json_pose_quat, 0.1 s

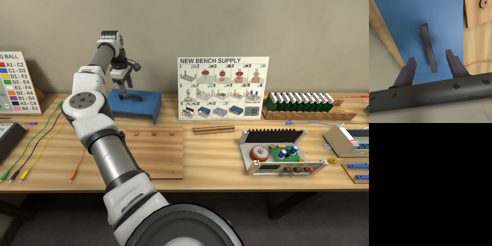R 879 270 145, 0 0 -100, -99 12 0, 60. Base. Head 0 48. Camera 249 0 610, 67 0 -74, 0 -100 0
{"arm": {"position": [0.879, 0.270, 0.145], "rotation": [0.000, -0.662, 0.750, 0.000], "gripper": 0.060}, "base": [0.000, 0.000, 0.000], "head": [-0.001, 0.839]}

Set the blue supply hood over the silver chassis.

{"arm": {"position": [0.879, 0.269, 0.143], "gripper": 0.032}}
